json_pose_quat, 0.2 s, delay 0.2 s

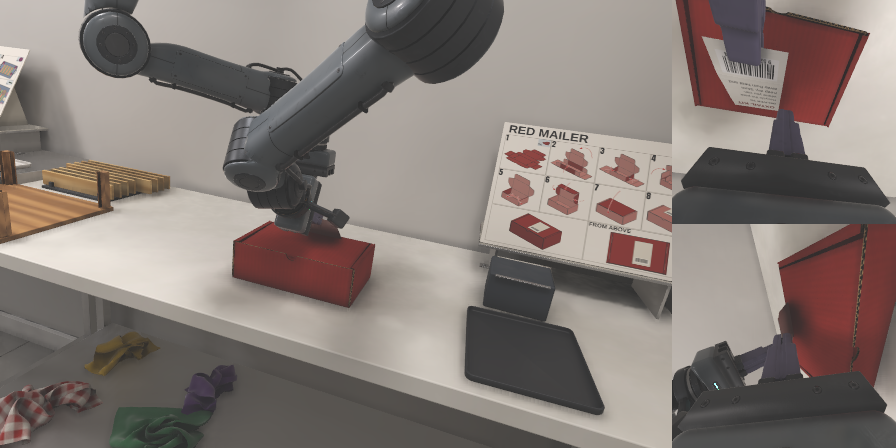R 190 -30 146, 88 0 -47, -47 1 -88, 0. L 268 19 141, 0 0 -100, 0 100 0, 0. Base. Camera -574 -298 398, 91 27 -31, 31 -94 11
{"right": {"position": [0.190, -0.030, 0.146], "rotation": [0.366, -0.603, 0.609, -0.364], "gripper": 0.000}, "left": {"position": [0.268, 0.019, 0.141], "rotation": [0.001, -0.002, -1.000, -0.002], "gripper": 0.000}, "base": [0.000, 0.000, 0.000]}

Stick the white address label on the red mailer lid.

{"right": {"position": [0.173, -0.030, 0.112], "rotation": [0.375, -0.597, 0.602, -0.374]}, "left": {"position": [0.263, -0.022, 0.119], "rotation": [0.001, -0.001, -1.000, -0.001]}}
